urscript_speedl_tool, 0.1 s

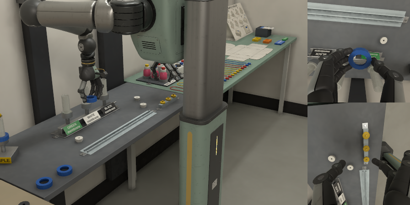R 40 667 1989, 1 100 -1, 84 -2 -55, 66, tips 0 -43 145, 23 103 129, 0 41 146, -23 102 129. L -289 643 1663, 0 100 0, -55 0 -83, 51, tips 0 38 144, 23 -23 146, 0 -31 147, -23 -22 146. Base. Camera 806, 0 38 93, 100 1 0

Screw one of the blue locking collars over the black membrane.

speedl(in_tool([0.000, 0.000, 0.000, 0.00, 0.00, 0.00]), a=5) # right
rq_move(122) # right
set_thumb([0.000, 0.000, 0.000]) # right
set_index([0.000, 0.000, 0.000]) # right
set_middle([0.000, 0.000, 0.000]) # right
set_ring([0.000, 0.000, 0.000]) # right
speedl(in_tool([-0.051, -0.217, -0.067, 0.00, -0.12, -0.51]), a=5) # left
rq_move(182) # left
set_thumb([0.000, 0.000, 0.000]) # left
set_index([0.000, 0.000, 0.000]) # left
set_middle([0.000, 0.000, 0.000]) # left
set_ring([0.000, 0.000, 0.000]) # left
set_base([0.000, 0.000, 0.00])
